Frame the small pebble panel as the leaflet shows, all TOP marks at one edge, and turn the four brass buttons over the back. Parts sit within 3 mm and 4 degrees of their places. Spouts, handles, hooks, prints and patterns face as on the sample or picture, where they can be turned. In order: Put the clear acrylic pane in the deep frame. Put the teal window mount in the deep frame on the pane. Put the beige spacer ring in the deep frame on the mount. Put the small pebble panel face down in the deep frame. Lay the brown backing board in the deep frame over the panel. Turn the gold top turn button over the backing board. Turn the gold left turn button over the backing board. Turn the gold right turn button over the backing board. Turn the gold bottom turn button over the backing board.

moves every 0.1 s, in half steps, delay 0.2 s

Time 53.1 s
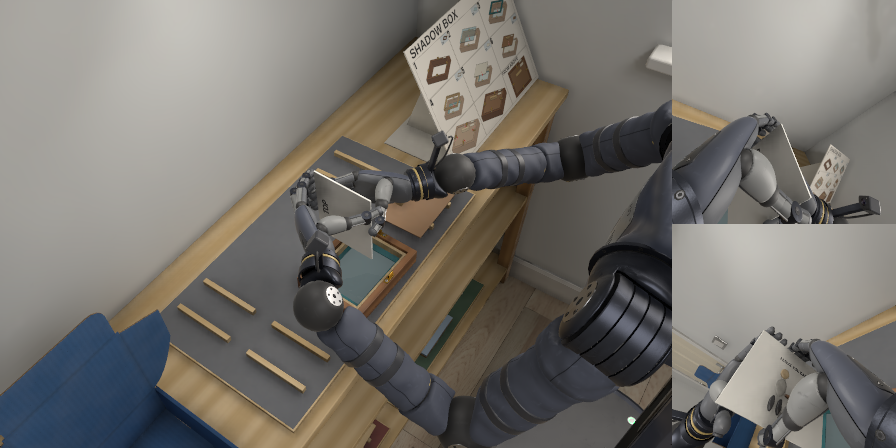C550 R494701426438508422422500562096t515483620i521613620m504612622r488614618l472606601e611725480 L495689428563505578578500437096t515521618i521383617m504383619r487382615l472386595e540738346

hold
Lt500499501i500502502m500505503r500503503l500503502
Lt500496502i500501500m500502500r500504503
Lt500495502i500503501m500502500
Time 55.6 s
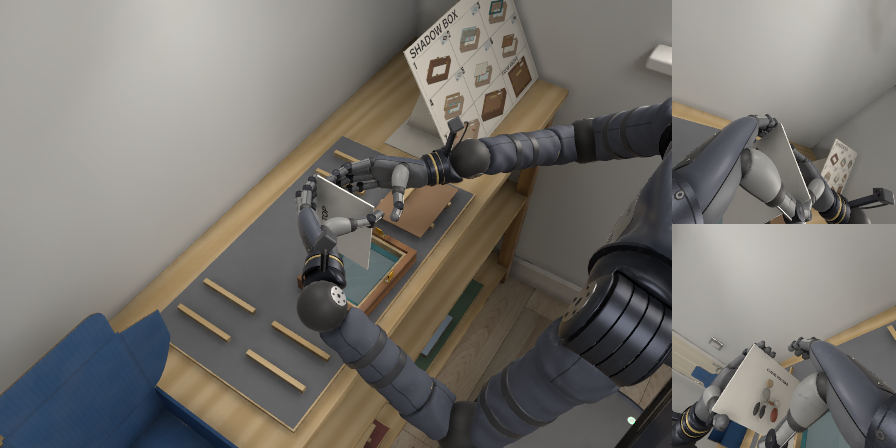C550 R504702436438512422422500562096t514476616i521618617m504618618r488619614l472614595e622720491 L496691426561515578578503438096t515516620i521385619m504388621r487386617l472394601e540738343

R583528539525496482500 L509524483485500520500
R583530537525496482500e575432548 L506518489488500514500e502500486
R582530535523496481500e573430540 L503510494495500507500t499498501i500504502r501502501
R576526534521496483500e568434529
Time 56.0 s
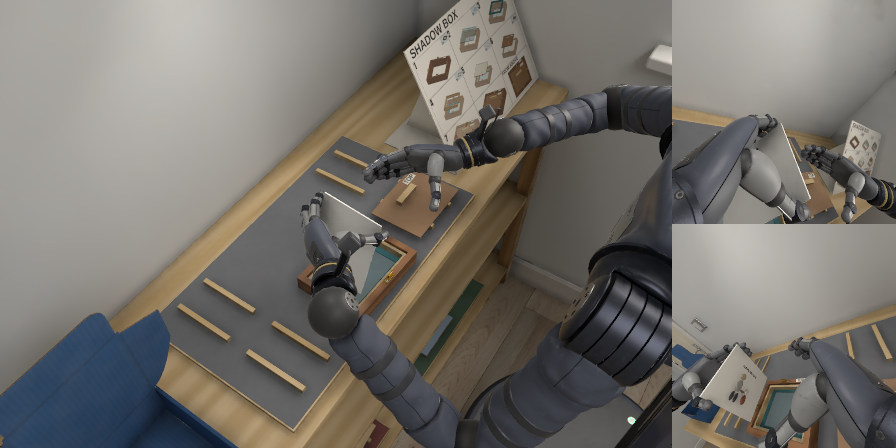C550 R522708445442532425421500561096t515475616i521619617m504619618r488619614l472616593e639709503 L499698421556534575578508438096t515516620i521385619m504388621r487386617l472394601e540737335

R564522530518498487500e558446519
R551520524516498488500
R538514516512498490500
R525508510507498493500
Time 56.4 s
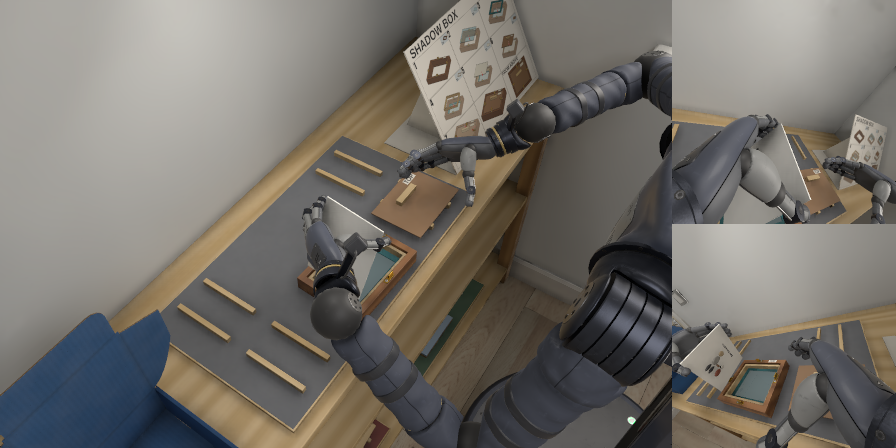C550 R538715453448550431420500560096t515475616i521619617m504619618r488619614l472616593e654696509 L499700421555538574578509438096t514517620i521386619m504388621r488387617l472394601e541738335

R512504504
R504502503502500500500
R500500500
hold
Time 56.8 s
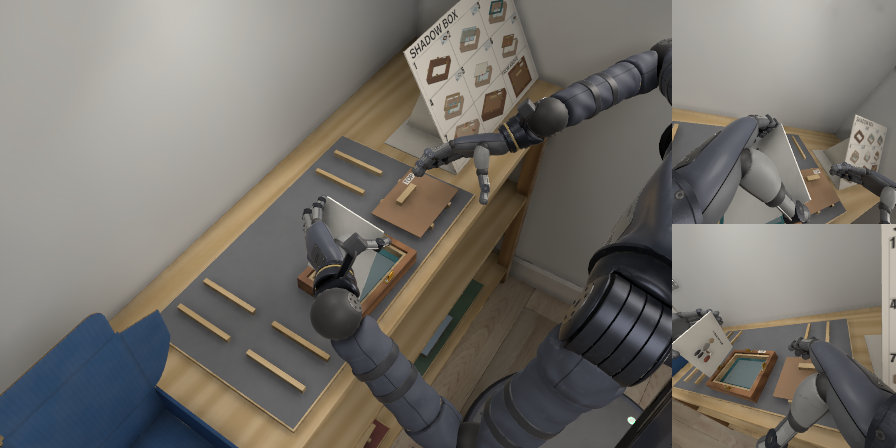C550 R545717455452557433419501559096t515475616i521619617m504619618r488619614l472616593e659691510 L499700421555538574578509438096t514517620i521386619m504388621r488387617l472394601e540738335

Rt500502501i500493504m500496503r499496503l500496504 L500502500
Rt500511507i500485508m500488508r499488507l500488509 L500510500
Rt500512507r500488507 L500520500t500496501i500502501m500500501r499502501
Ri500486504m500487504r500488505l500490507 L502522502498498500500
